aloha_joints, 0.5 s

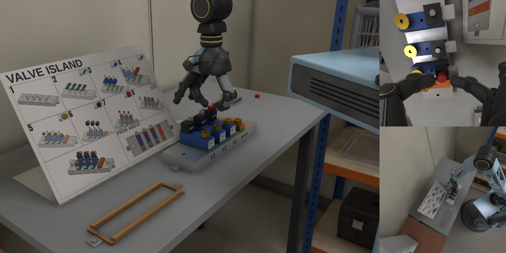R joints -34 33 -4 129 8 18 5, 476 250 99, -1 0 -100, 95 32 -1, 26, tips 0 -26 157, 30 113 166, 0 24 159, -30 112 167. Torso joints 550. Base. Camera -406 702 460, 84 -37 -39, -40 -91 -1
[-0.599, 0.583, -0.068, 2.258, 0.133, 0.317, 0.085, 0.17, 0.000, -0.026, 0.157, 0.030, 0.113, 0.166, 0.000, 0.024, 0.159, -0.030, 0.112, 0.167, 0.550, 0.000, 0.000, 0.000]

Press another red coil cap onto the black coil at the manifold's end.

[-0.581, 0.557, -0.080, 2.220, 0.123, 0.383, 0.077, 0.20, 0.000, -0.028, 0.158, 0.030, 0.124, 0.157, 0.000, 0.026, 0.160, -0.030, 0.124, 0.157, 0.550, 0.000, 0.000, 0.000]
